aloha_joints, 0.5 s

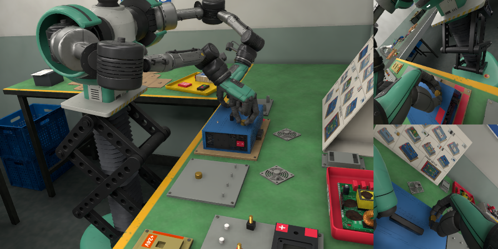R joints 94 36 -100 116 45 -78 89, 486 -41 89, 0 0 -100, 100 -2 0, 10, tips 16 33 124, 25 58 126, 6 58 125, -10 43 56, -22 42 51. L joints 101 47 -106 102 126 -67 -83, 403 98 87, 1 1 -100, 58 81 1, 10, tips 15 -34 124, 24 -58 125, 6 -59 126, -10 -43 56, -22 -42 51. Torso joints 241. Base. Camera 681 -938 492, -36 84 -41, 93 36 -8
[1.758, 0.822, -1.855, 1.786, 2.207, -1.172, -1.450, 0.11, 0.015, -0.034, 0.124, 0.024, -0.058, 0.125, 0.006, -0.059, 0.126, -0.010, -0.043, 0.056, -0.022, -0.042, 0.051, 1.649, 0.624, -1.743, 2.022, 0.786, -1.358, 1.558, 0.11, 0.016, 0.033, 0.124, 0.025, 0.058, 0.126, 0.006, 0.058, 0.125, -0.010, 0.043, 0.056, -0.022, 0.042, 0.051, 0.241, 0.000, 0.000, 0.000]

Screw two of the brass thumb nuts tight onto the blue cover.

[1.749, 0.711, -1.845, 1.675, 2.239, -1.360, -1.702, 0.00, 0.016, -0.043, 0.121, 0.023, -0.053, 0.123, 0.006, -0.053, 0.122, -0.010, -0.043, 0.055, -0.022, -0.042, 0.051, 1.633, 0.512, -1.718, 1.949, 0.818, -1.585, 1.825, 0.00, 0.015, 0.044, 0.121, 0.023, 0.051, 0.123, 0.006, 0.055, 0.124, -0.011, 0.042, 0.056, -0.021, 0.041, 0.052, 0.241, 0.000, 0.000, 0.000]
